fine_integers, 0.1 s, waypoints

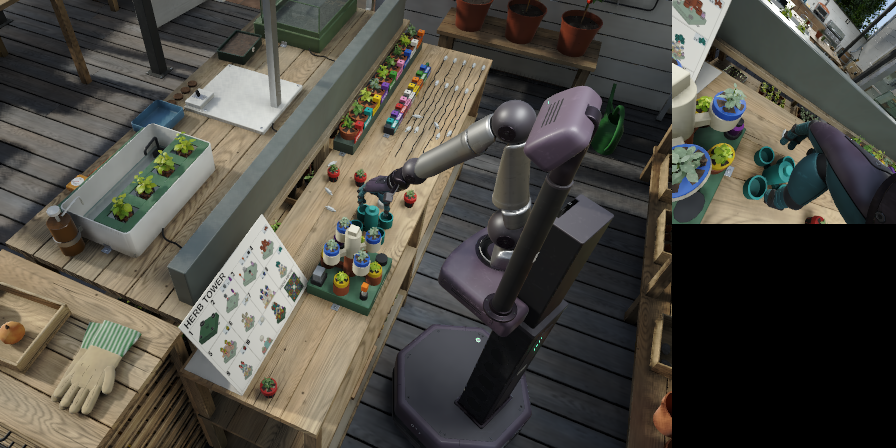R 443 136 195, -1 -1 -100, 96 26 -1, 70, tips 15 5 125, 24 89 125, 6 89 125, -10 40 66, -22 39 59. Base. Camera -344 1018 1461, 48 -44 -75, -65 -76 3
44334,13576,19509,-19042,-24965,242,6953,1523,457,12468,2369,8892,12543,581,8929,12512,-1021,4046,6589,-2152,3935,5948,0,0,0

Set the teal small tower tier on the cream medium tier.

49785,7983,13187,-19139,-24875,73,6991,1528,477,12470,2366,8911,12541,577,8948,12514,-1025,4041,6553,-2076,3855,5880,34,-63,-1
